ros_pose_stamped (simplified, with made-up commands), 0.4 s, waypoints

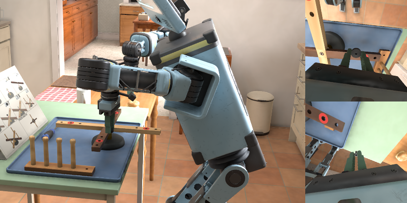R 326 -286 148, 1 0 -100, 60 -80 0, 10. L 344 128 126, 0 0 -100, 15 99 0, 29. Base. Camera 46 1662 759, 8 -95 -32, -99 -10 4
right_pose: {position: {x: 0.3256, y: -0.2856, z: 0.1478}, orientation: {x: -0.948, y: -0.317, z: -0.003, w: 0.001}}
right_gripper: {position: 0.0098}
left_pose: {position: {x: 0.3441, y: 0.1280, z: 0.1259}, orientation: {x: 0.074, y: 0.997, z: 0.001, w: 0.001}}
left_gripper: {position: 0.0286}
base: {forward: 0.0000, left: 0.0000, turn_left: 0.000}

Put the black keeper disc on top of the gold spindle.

right_pose: {position: {x: 0.3263, y: -0.2851, z: 0.1467}, orientation: {x: -0.950, y: -0.314, z: -0.003, w: 0.003}}
right_gripper: {position: 0.0000}
left_pose: {position: {x: 0.3822, y: 0.0461, z: 0.1281}, orientation: {x: 0.074, y: 0.997, z: 0.000, w: 0.000}}
left_gripper: {position: 0.0000}
